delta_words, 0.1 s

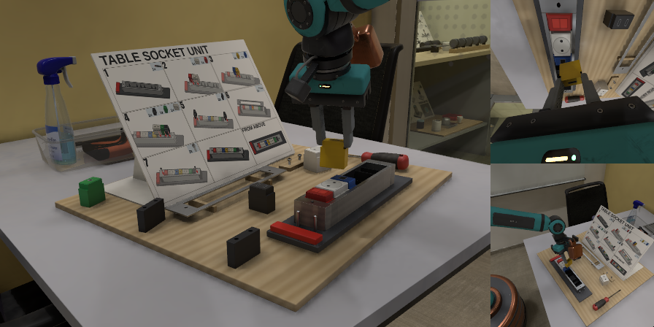R 138 194 735, 15 94 32, -90 0 44, 34. Camera 335, -1 30 95, 100 3 0

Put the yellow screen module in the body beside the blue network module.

R right 26 down 11 away 8 tipaway 2 cw 12 tipright 2 close 34
